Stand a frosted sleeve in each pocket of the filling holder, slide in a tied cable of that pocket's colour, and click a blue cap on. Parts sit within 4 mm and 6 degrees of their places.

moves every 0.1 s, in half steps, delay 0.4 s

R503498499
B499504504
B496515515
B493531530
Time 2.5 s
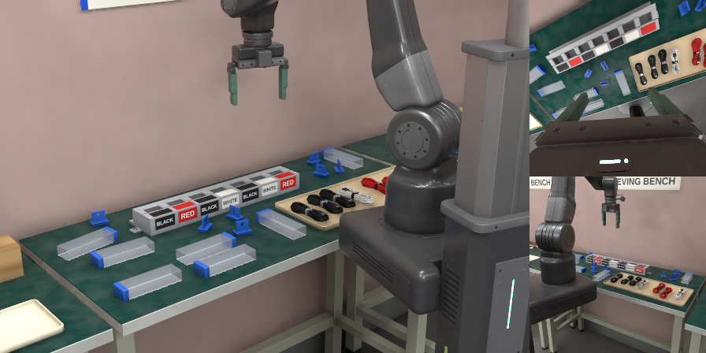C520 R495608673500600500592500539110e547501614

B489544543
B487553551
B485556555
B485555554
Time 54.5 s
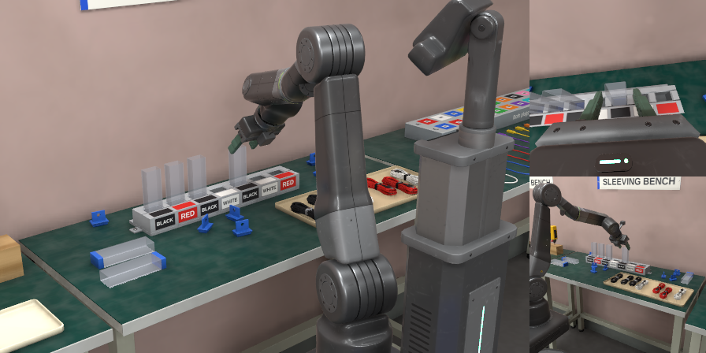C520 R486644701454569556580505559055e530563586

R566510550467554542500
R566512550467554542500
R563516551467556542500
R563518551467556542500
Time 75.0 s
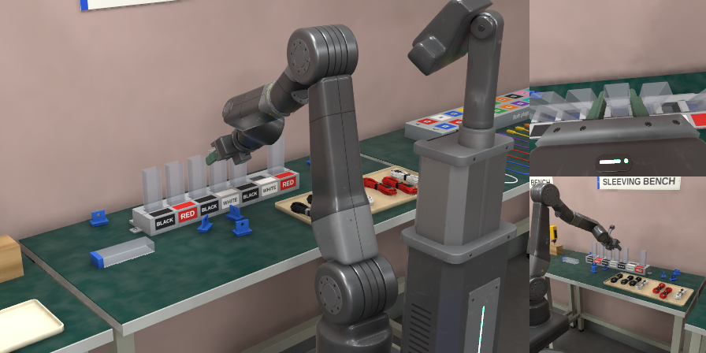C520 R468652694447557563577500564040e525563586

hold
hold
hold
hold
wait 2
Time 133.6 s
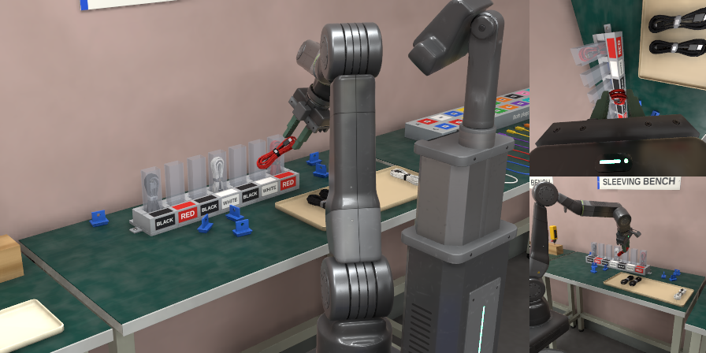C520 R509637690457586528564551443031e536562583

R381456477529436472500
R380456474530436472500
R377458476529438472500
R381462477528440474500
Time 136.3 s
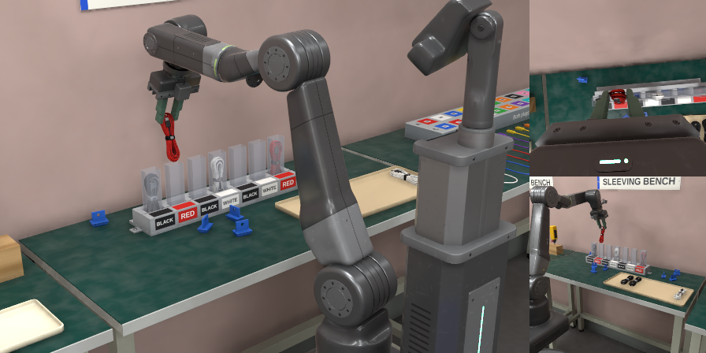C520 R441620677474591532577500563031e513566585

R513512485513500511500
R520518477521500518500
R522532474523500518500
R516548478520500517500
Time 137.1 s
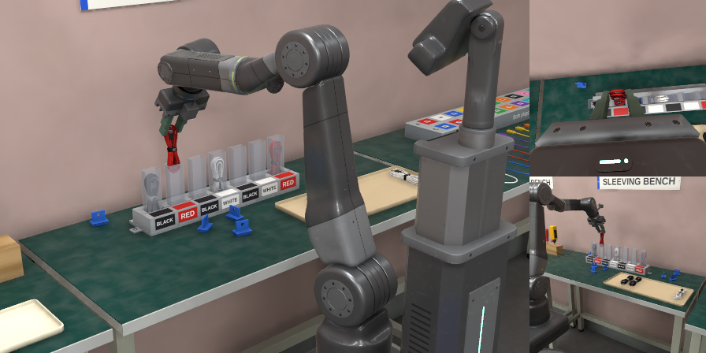C520 R443628674463581545577500563031e520562577

R502528501
R502514501
R503504499
R503500499
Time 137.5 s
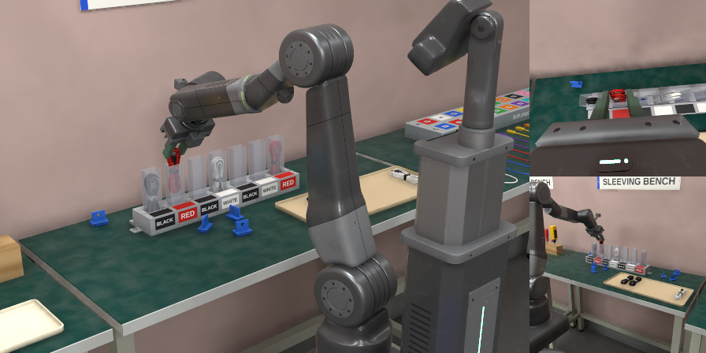C520 R444641672459576550577500563031e522562575

hold
hold
R501498498500500500511
hold
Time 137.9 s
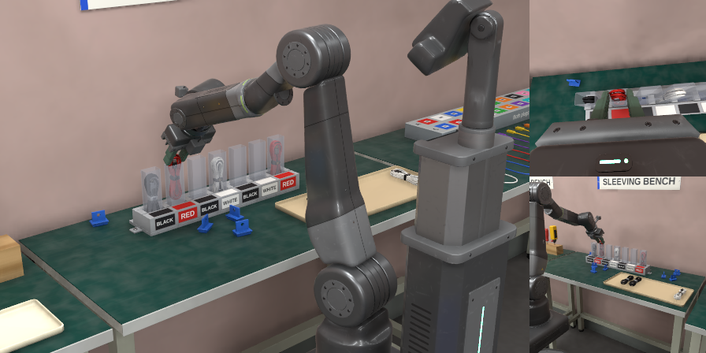C520 R445644672459576550577500563031e521562576

hold
hold
hold
hold
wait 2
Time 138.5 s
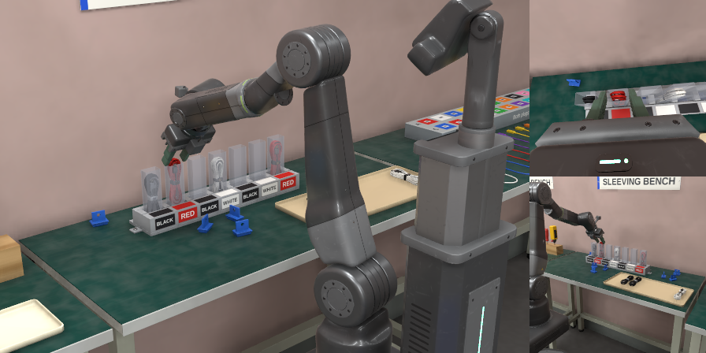C520 R445644672459576550577500563042e521562576

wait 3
R507482492
R517468482499502504503
R534468475492512512500
R549480472483522520500
R566494474474534527500
R579508478468544532500
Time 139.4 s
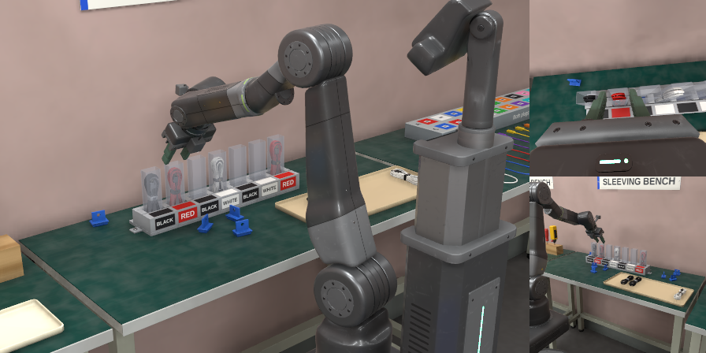C520 R446640671458576550578501563042e524561574

R585516486463550534500
R585520491461554535500
R584522495461556533500
R583522498463556534500
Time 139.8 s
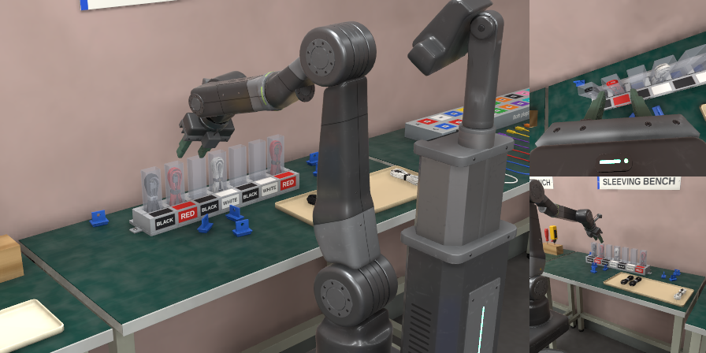C520 R459639665456576547588526540045e533559567

R582524502465556535500
R578522505466556533500
R578524507466556533500
R575524508468556533500
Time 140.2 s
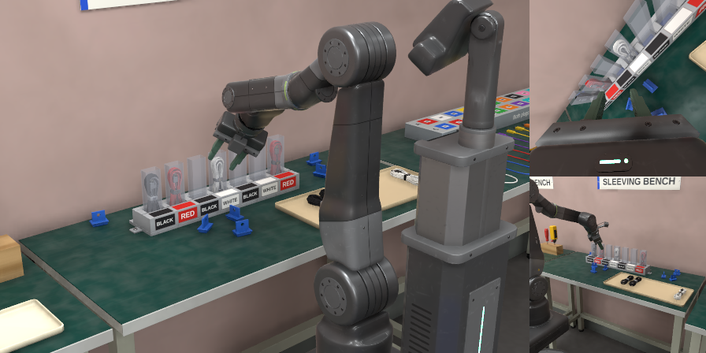C520 R478644664454577543584554492045e539559562

R575524508467556535500
R575524510469556536500
R574524512469558536500
R572524512469558536500
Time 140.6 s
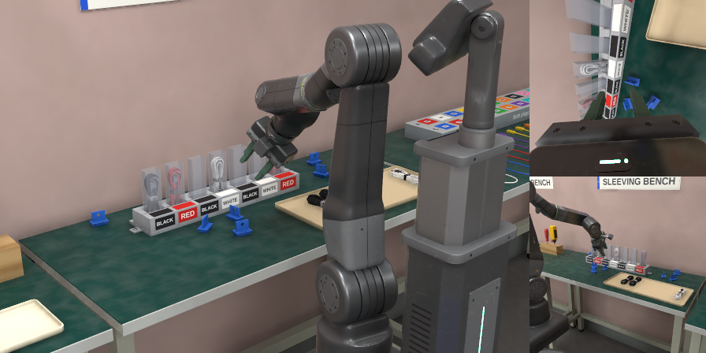C520 R494649666452576544555565447045e540559561

R571524514471556537500
R571526515473556537500
R571526515474556540500
R570526517476556540500
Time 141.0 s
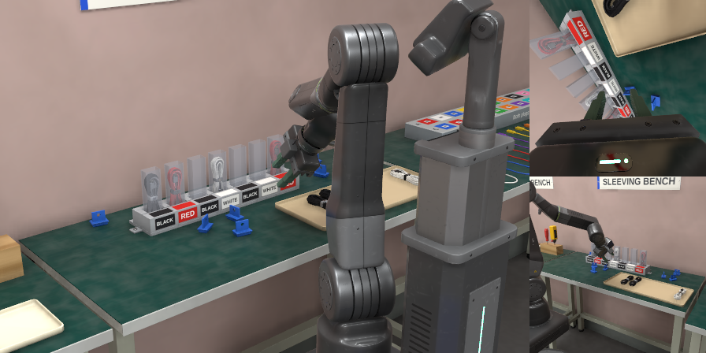C520 R510654669451574546507557418045e540559563

R570524517476556540500
R568524519476552539500
R560522516482546536500
R550522515486538529500
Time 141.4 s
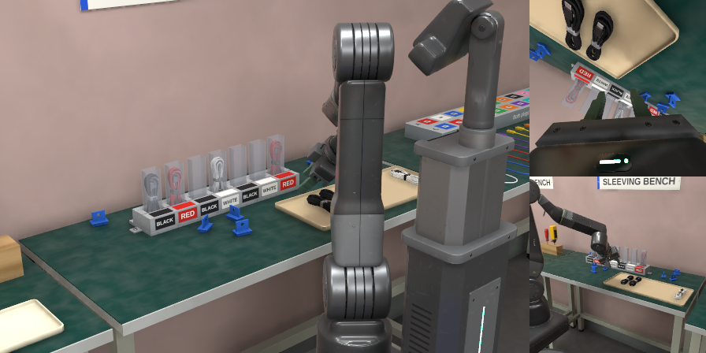C520 R526660672450569553458534416045e542559570

R537524508487524519500
R525522506492514510500
R511512504496506505500
hold
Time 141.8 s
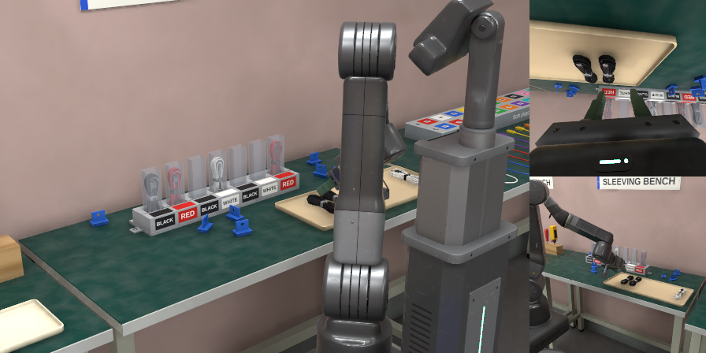C520 R539665676452564560425506434045e545561578

R499500497
R499500497
hold
hold
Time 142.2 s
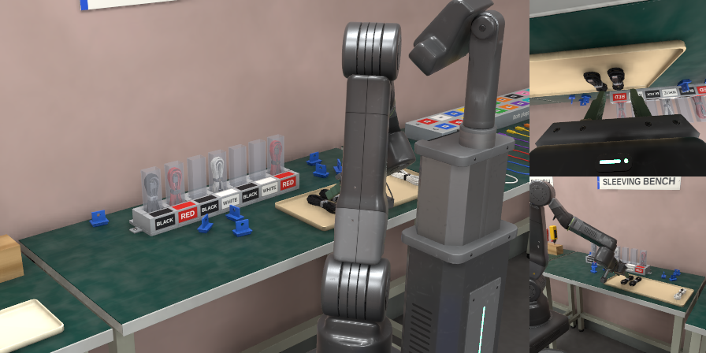C520 R542668677452564560421500438045e547561582

hold
hold
R496500499
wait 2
R498498499
hold
R498502499
R501516498
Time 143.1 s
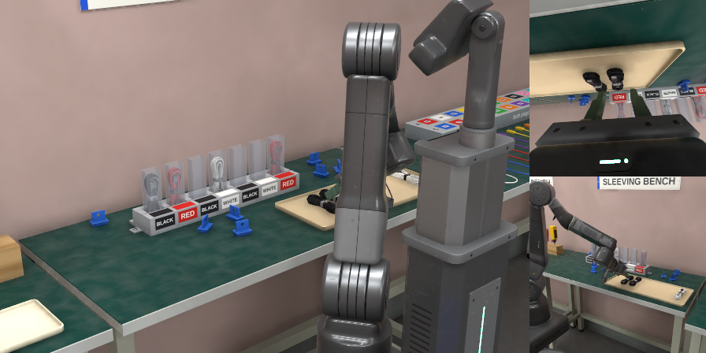C520 R542668677452564560421500438045e547561581

R501530498
R501538498499500497500
R498540499
R498532499500500500500
R499520497
R499508497
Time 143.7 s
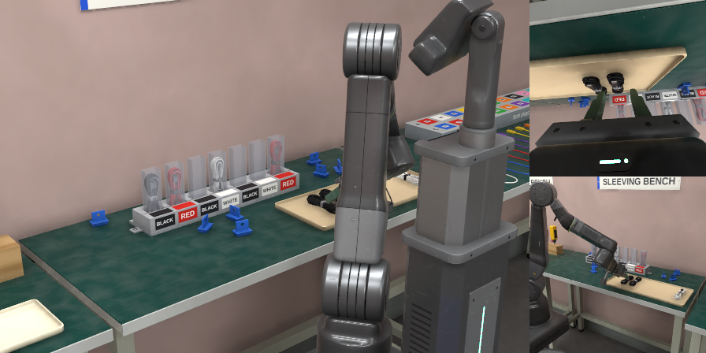C520 R542672677453564560421500438045e548562586

hold
hold
R501498498500500500478
hold
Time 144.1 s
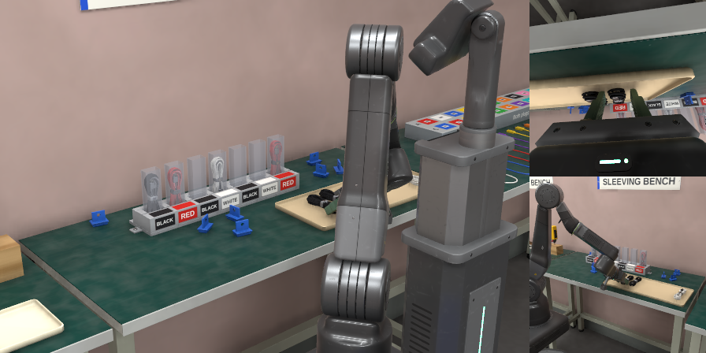C520 R542678677453564560421500438045e550564590

hold
R498500499
hold
hold
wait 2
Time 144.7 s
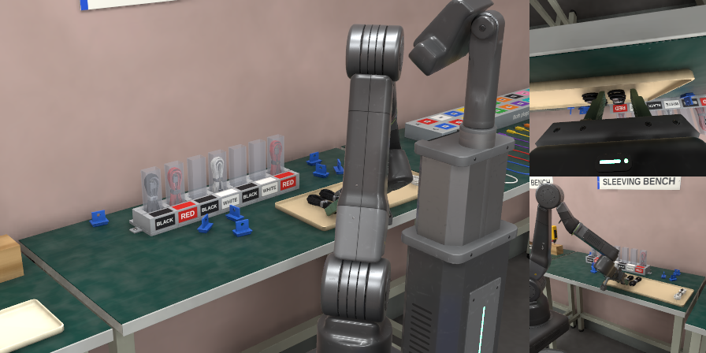C520 R542678677453564560421500438033e550564590

R498478499
R496456499501498498500
R488444498510488491500
R475446498517476482500
R459446497521460475500
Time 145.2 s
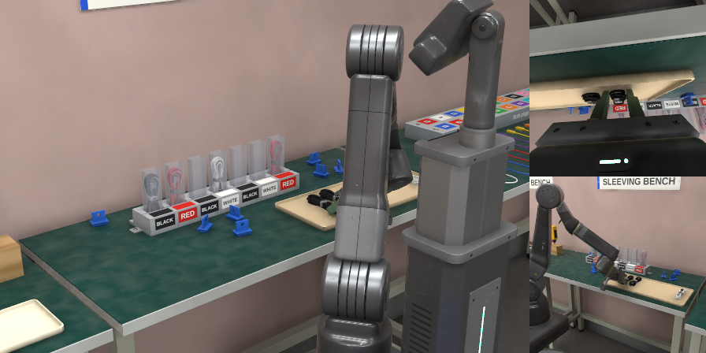C520 R542677677453565560421500438031e549563589

R443448493523448470500
R437450493524442466500
R434452495527440465500
R432454496527438465500
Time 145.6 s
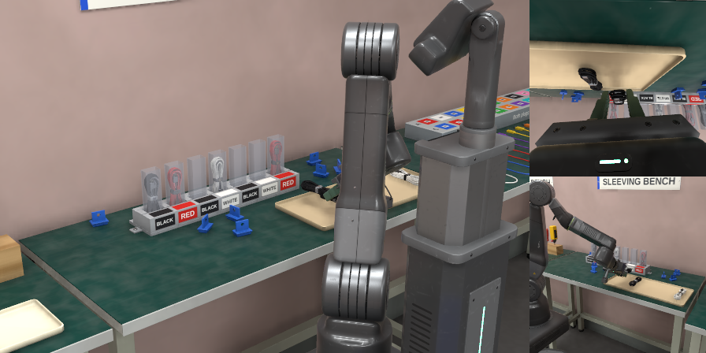C520 R537665677450564558434515426031e545561579

R432454496527438465500
R434454497528438467500
R434456497528438467500
R431456498528438467500
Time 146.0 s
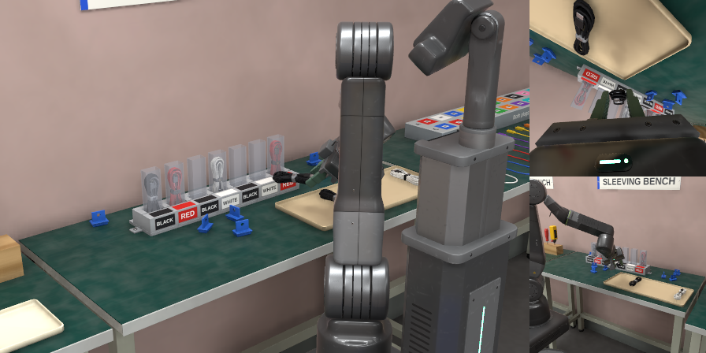C520 R523655676444568547479543412031e542560573

R430456500528440467500
R430456502528440467500
R430456502528438467500
R430456502528438467500
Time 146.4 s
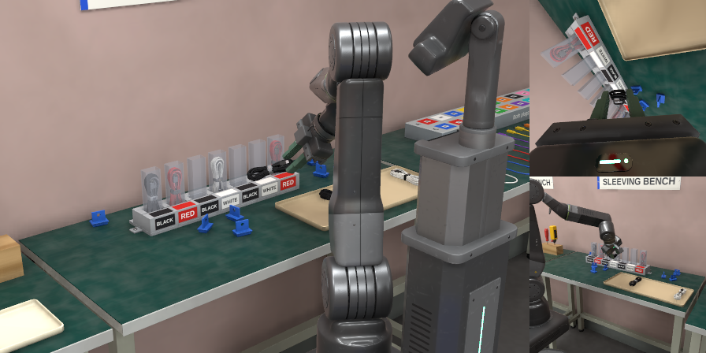C520 R509646675443575535532559426031e540560571

R429456504530440468500
R428456507530440468500
R427456511530440468500
R424456512530440468500
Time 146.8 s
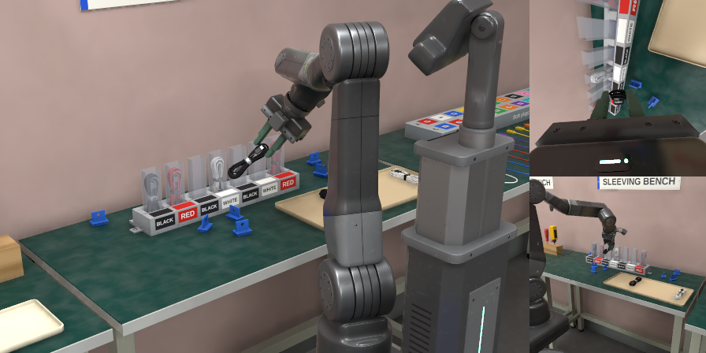C520 R493636675449582526573557463031e537560572

R422456514530440468500
R420456517529442465500
R421458522529446465500
R428466526527454471500
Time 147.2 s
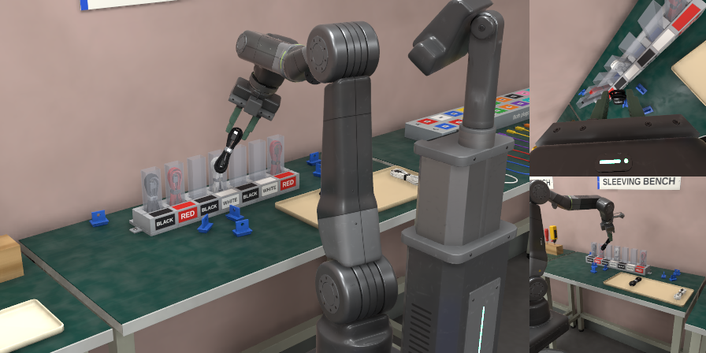C520 R478627678459588524591539513031e532561576

R438476528520464477500
R454488523513476485500
R469498517506488494500
R487500508503496499500
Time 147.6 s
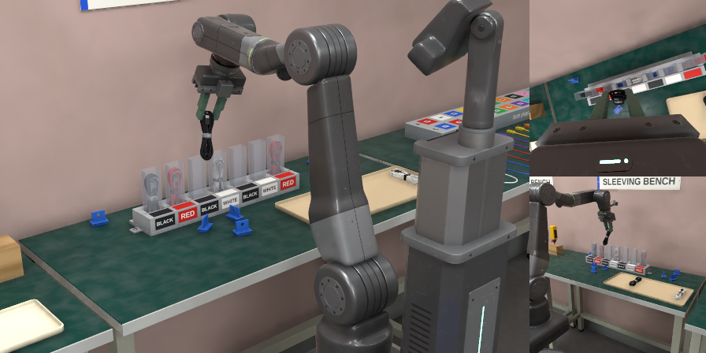C520 R461618682471591529583510554031e522563584

R497500503
hold
hold
hold
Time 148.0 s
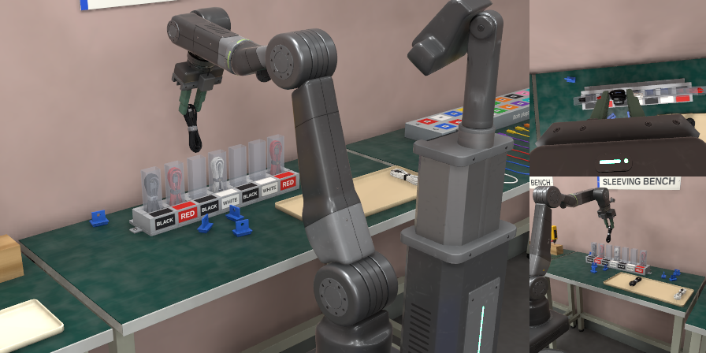C520 R453617686474591531577500564031e516566588

hold
hold
R503498497
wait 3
R502506501501500498500
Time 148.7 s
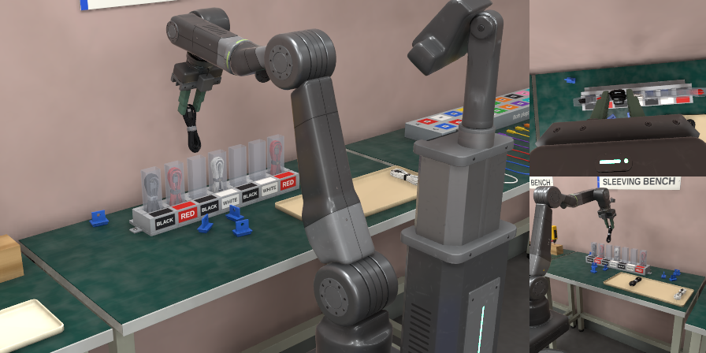C520 R453618686474591531577500564031e516566588

R501514503503498497500
R499516504
R497510503
R494508504
R494506506
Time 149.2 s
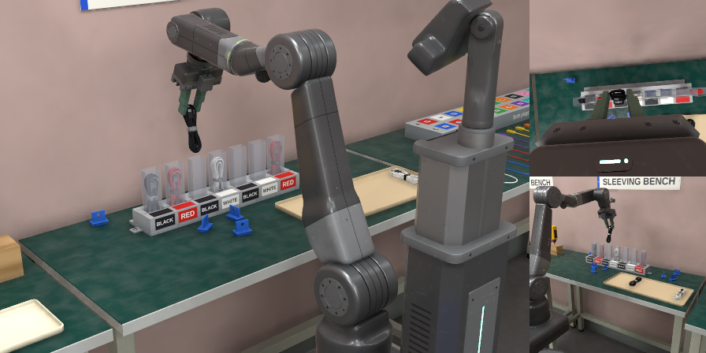C520 R453618687474591531577500564031e516566588

R499504502501500503500
R506504496506500506500
R513510485513500511500
R518520477520500515500
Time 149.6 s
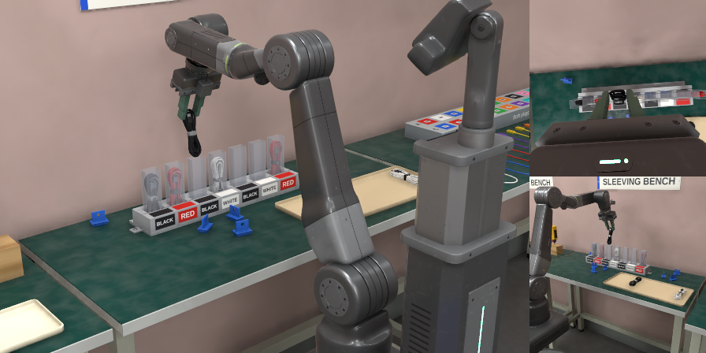C520 R452621688475591532576498565031e514567590

R519532475523500518500
R518546479520500517500
R511560485515500513500
R507564492509500510500
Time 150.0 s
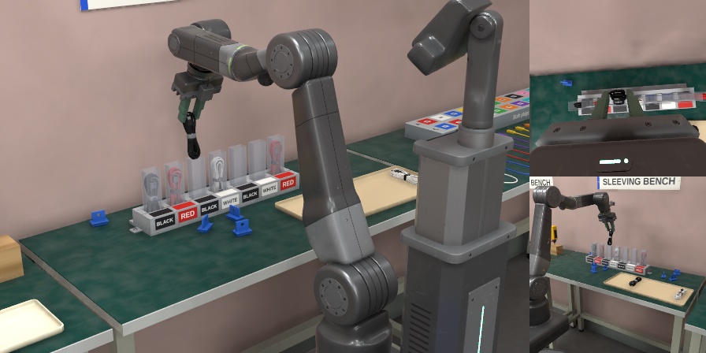C520 R454624687470587538576499564031e520564583

R504556495505500504500
R503542497
R501528498
R500516500
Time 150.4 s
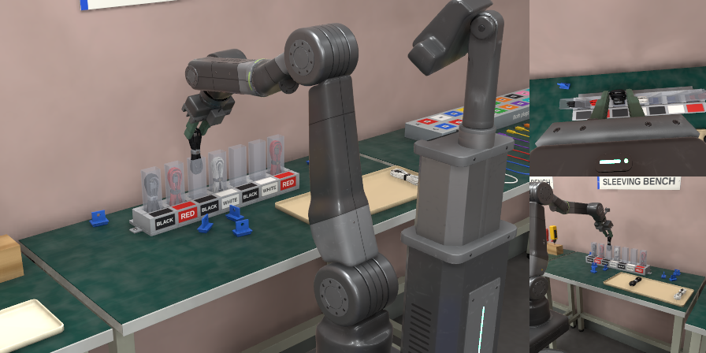C520 R457635683460577549577499564031e525562578

hold
hold
hold
R501498498500500500511
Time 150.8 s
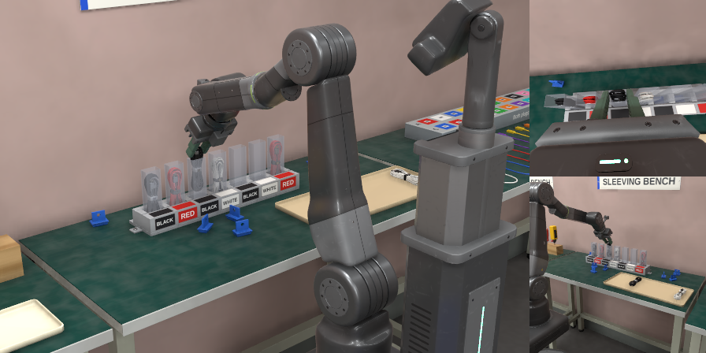C520 R457643683459576550577499564031e523562580

hold
hold
hold
hold
hold
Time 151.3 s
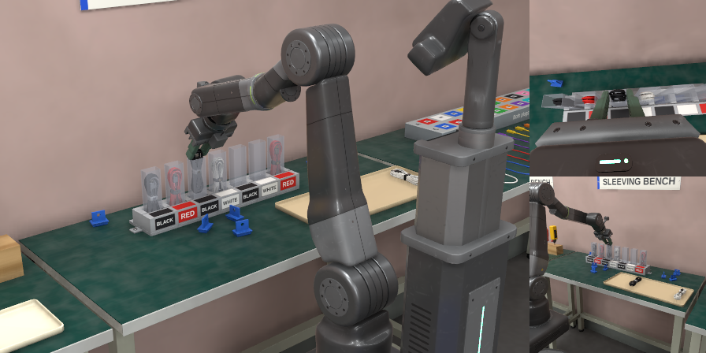C520 R457644683459576550577499564031e523562580

hold
hold
hold
hold
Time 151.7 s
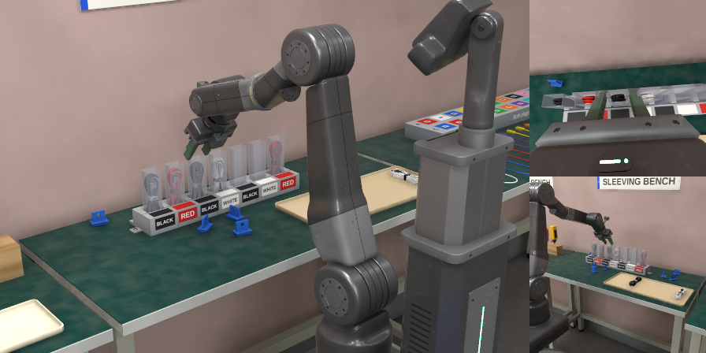C520 R457644683459576550577499564042e523562580

hold
R508482490501502503500
R517466482499504504506
R532468475492512510500
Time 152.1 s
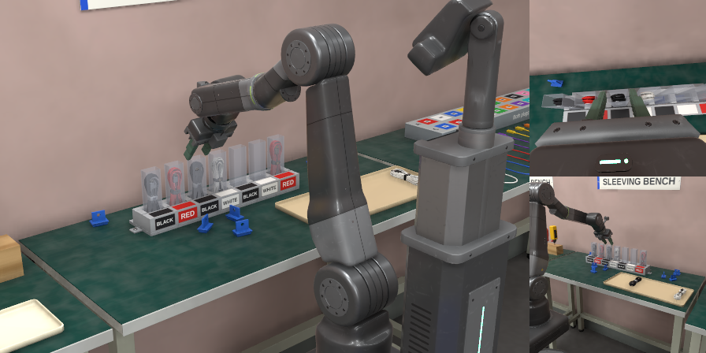C520 R457644683459576550577499564042e523562580

R547480474485524518500
R563496475476538528500
R575506479470548532500
R579514484467552535500
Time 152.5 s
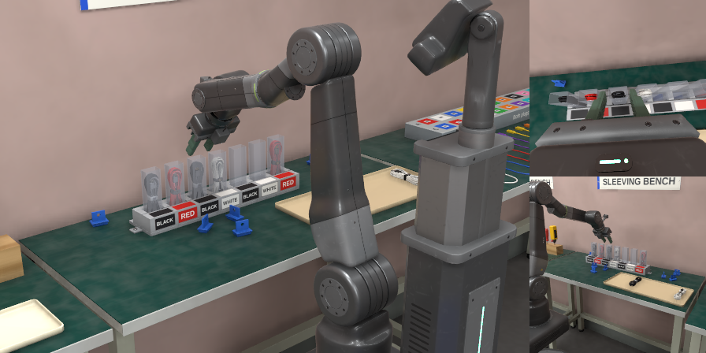C520 R460639680459576550579503561048e527561575

R581518491465556535500
R580522495465556535500
R579522497466556533500
R578522501466558533500
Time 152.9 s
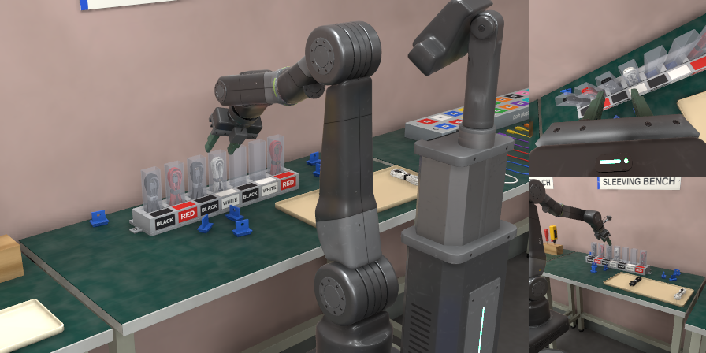C520 R475640675457576548590532529048e535559568

R575522504468558533500
R575524504470558534500
R574524506470558534500
R573524508470558534500
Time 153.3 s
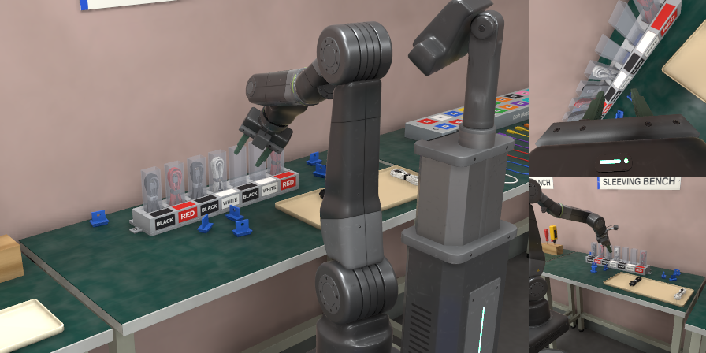C520 R492644675458578546580556479048e538559566

R573524510470558534500
R573524510471558535500
R570524511473558537500
R570526511473558537500
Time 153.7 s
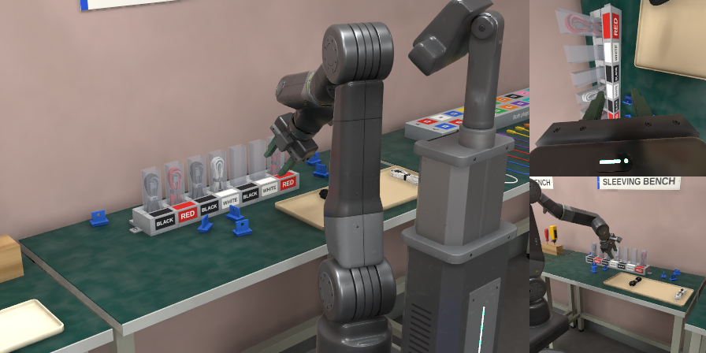C520 R508650677457578546546563437048e539559568

R570526513473556537500
R570526513473556537500
R571524515474556540500
R568526517476556540500
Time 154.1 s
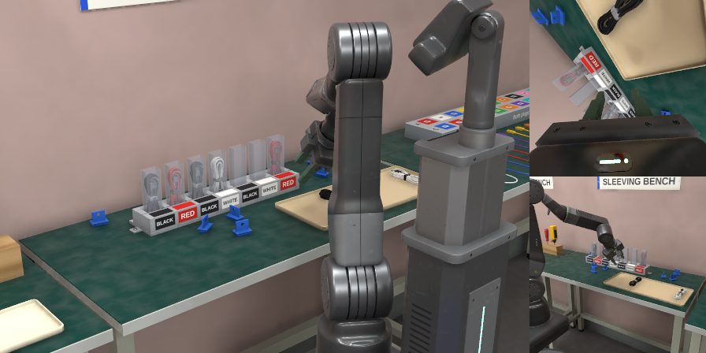C520 R524655679457576548496552415048e540560573

R564526515476554539500
R559524513480546533500
R551522513485536527500
R537522510488524517500
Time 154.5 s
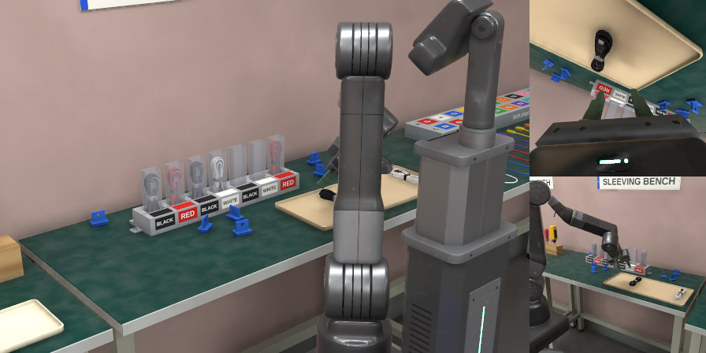C520 R539661683455573552448526419048e544561581

R521520505492514510500
R510512501496508505500
R503504499
hold
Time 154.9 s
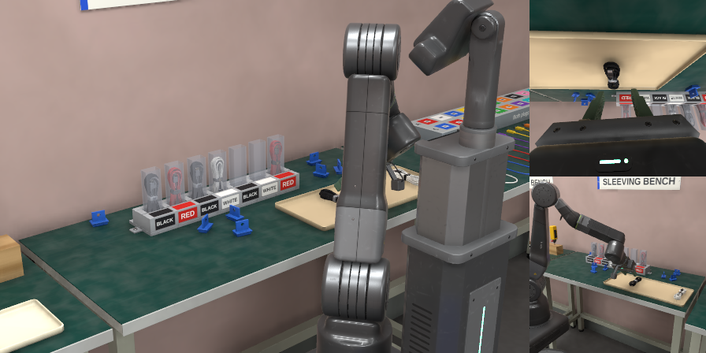C520 R550666686455571555424503435048e549563588

hold
hold
hold
R498498499
R496498499
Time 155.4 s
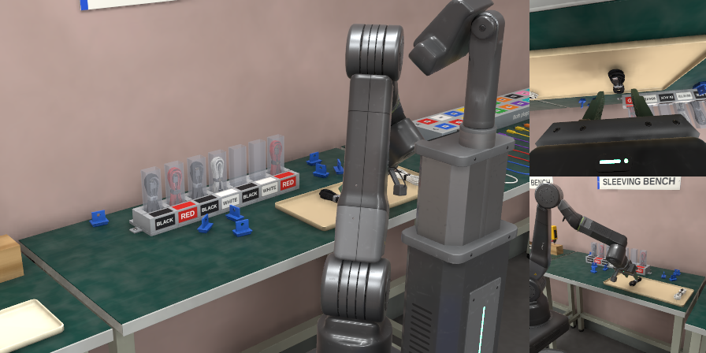C520 R551668686456571555422500438048e549564589

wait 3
R498514499
R499530502500498500500
R500540500
R500542500
R499532497
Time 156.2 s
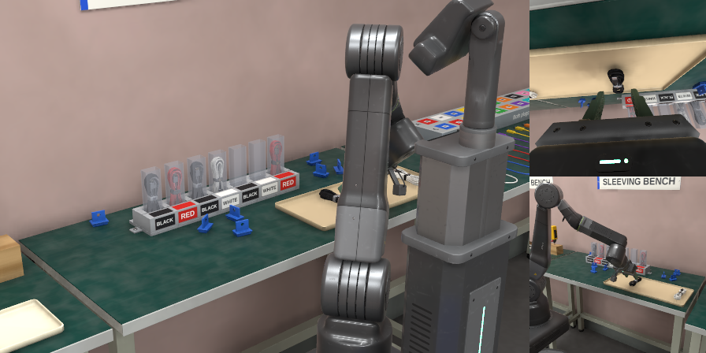C520 R551668686456571555422500438048e549564590

R499520497
hold
hold
R500498500500500500475
